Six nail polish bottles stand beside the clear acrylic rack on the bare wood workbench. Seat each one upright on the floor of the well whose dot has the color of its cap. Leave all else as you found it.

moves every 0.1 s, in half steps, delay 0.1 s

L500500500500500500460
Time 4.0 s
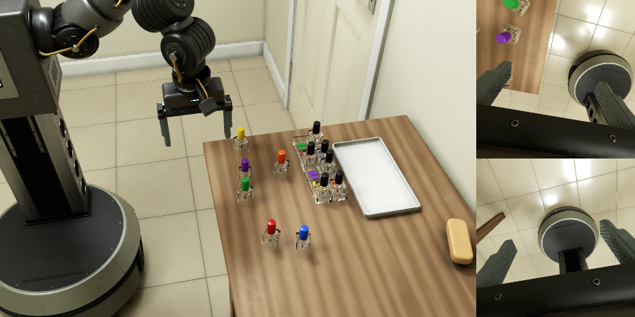C544 R359658385500600500402500482110e303574423 L477668434500600500402500482110e477584496

L510502501500502500460
L528508501500506500460
L555518501500512500500
L581528500500518500460
L591536501500520500460
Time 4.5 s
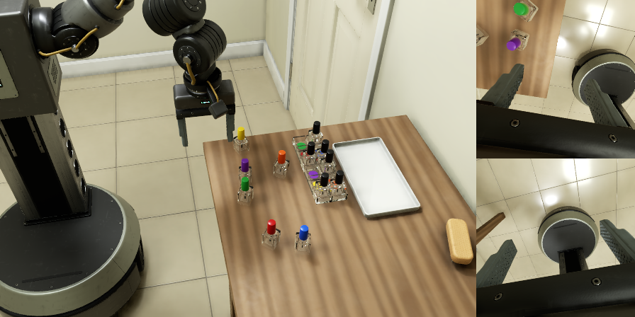C544 R359658385500600500402500482110e304574423 L483670434500600500401500487073e478586495

L591542503500520500468
L571540502500516498500
L544536501500512498500
L520524500500508498500
L506512501
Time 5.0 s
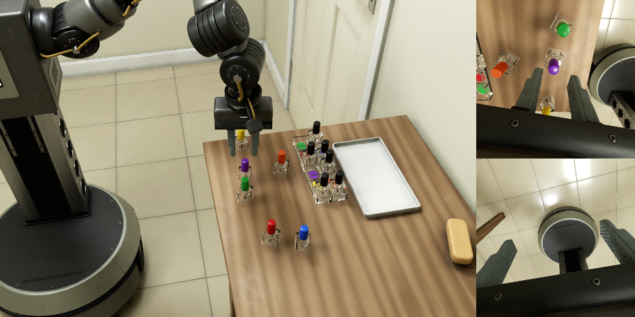C544 R359658385500600500402500482110e303574423 L500680434500600500400500501033e482592492

hold
hold
hold
L500510498
L500524498
L500536500
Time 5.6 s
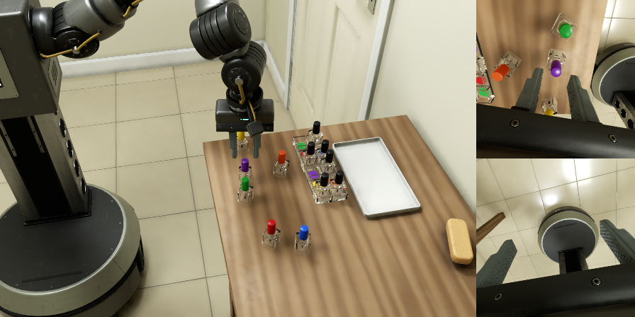C544 R359658385500600500402500482110e304574423 L500681435500600500400500502033e482593492

L500538500500498500500
L500532500
L500522500
hold
hold
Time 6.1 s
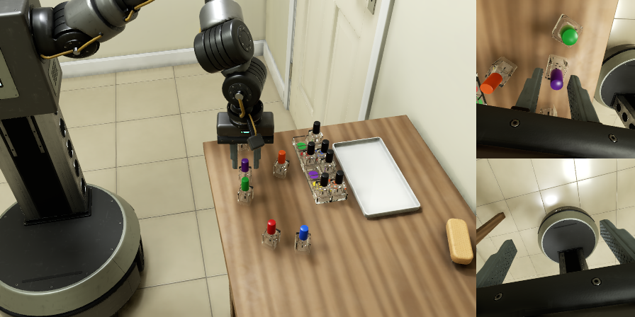C544 R359658385500600500402500482110e304574423 L501689434500600500400500501033e485597491

hold
L500500500500500500466
hold
hold
hold
hold
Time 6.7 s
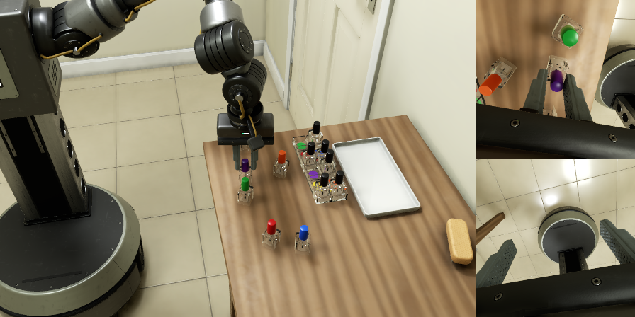C544 R359658385500600500402500482110e304574423 L501689434500600500400500501015e485597491

hold
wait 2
L498478500
L500454500498498500500
L514424500498494500500
L533412504500490500500
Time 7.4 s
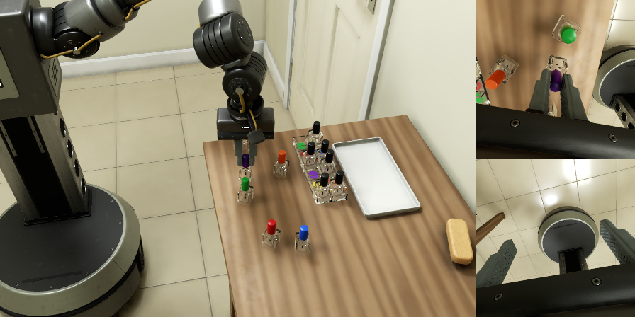C544 R359658385500600500402500482110e304574423 L501682434500600499400500499014e483594492

L561418505502486500500
L585438506502486500500
L604462508500486500500
L612480509500486500500
L610494511500486498500
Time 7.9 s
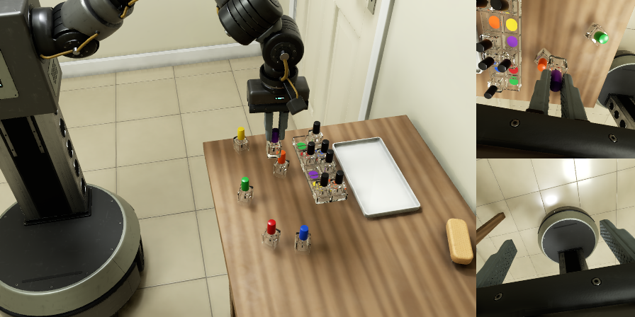C544 R359658385500600500402500482110e304574423 L518669436499600500401499489014e479589487

L604500510500488498500
L582502508500492498500
L557502505
L529502503502498498500
hold
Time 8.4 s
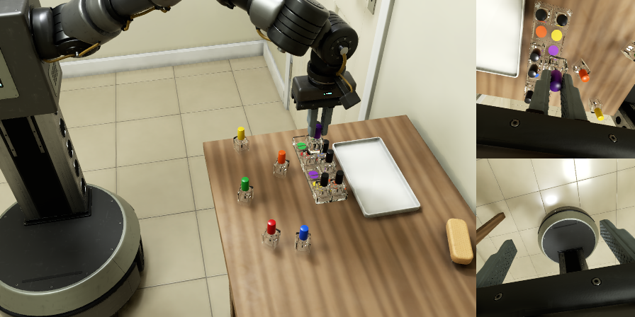C544 R359658385500600500402500482110e304574423 L538669438499600500402499482014e480598471

hold
hold
hold
L500514502500498500500
L498528502500498498500
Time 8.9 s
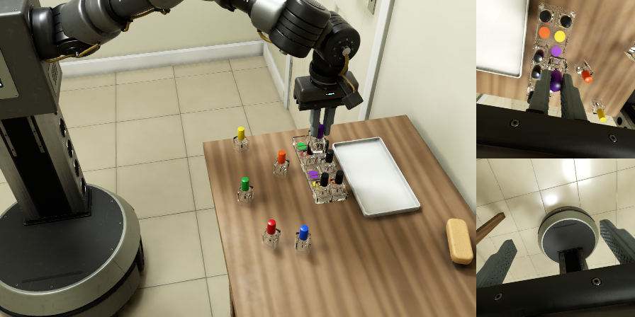C544 R359658385500600500402500482110e304574423 L539669438500600500402500482014e480598471

L496542500500498498500
L496544500500498498500
L498538500500498498500
L500526500
hold
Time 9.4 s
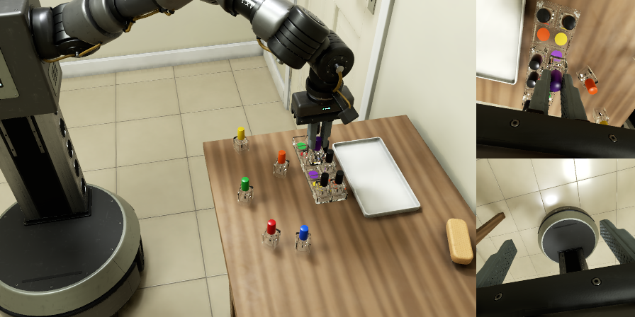C544 R359658385500600500402500482110e304574423 L538678438502600500402502480014e483600475

L498504500
hold
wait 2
L500500500
L500504500
L500508500
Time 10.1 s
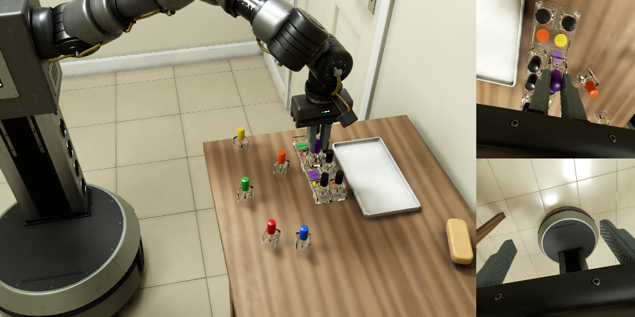C544 R359658385500600500402500482110e304574423 L538679438502600500402502480014e484601475

L500510500
L500512500
L498512500
L498512500
L498512500
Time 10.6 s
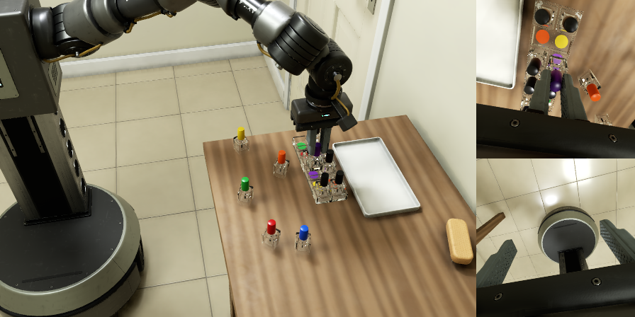C544 R359658385500600500402500482110e304574423 L538682438502600500402502480014e484602476

L500512500
L500512500
L500512500
L498512502
L498512502
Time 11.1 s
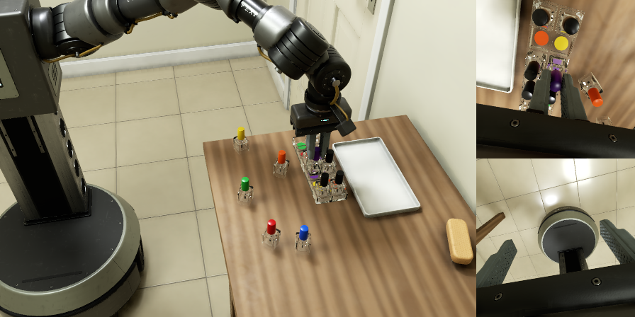C544 R359658385500600500402500482110e304574423 L538685438502600500402502480014e486604477

L500512500
L500512500
L500512500
L498510500
L498506500
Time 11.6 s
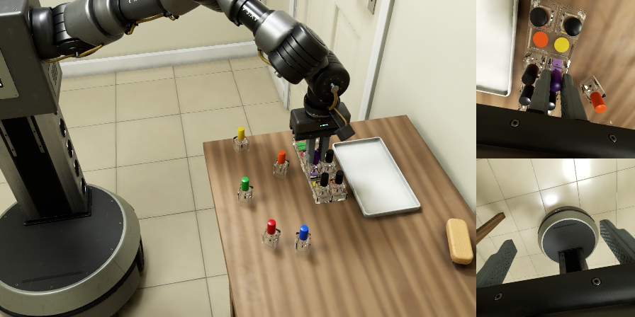C544 R359658385500600500402500482110e304574423 L538688438502600500402502480014e486605477

hold
hold
L502500500
hold
hold
hold
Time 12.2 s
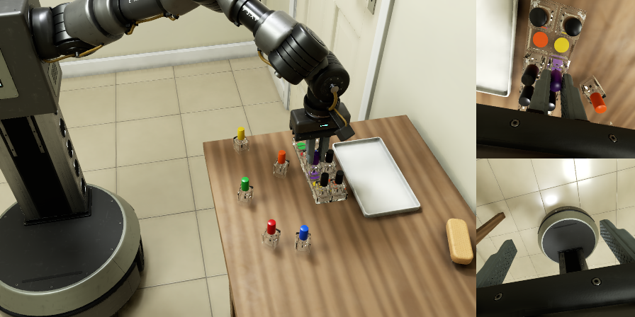C544 R359658385500600500402500482110e304574423 L538688438502600500402502480014e486605477

hold
L500502500500500500510
L500502500500500500506
hold
hold
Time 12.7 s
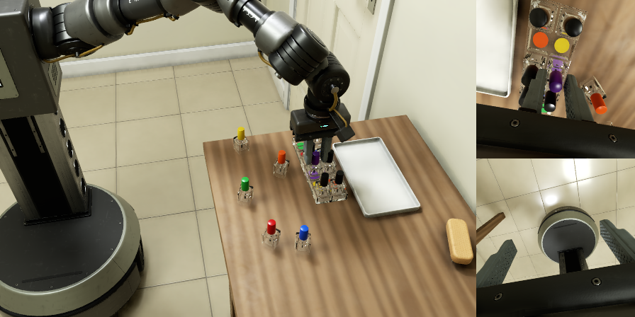C544 R359658385500600500402500482110e304574423 L538688438502600500402502480024e486606477

L498486500
L498466500
L493448489498494498514
L483442472496482497500
L472452449494470497500
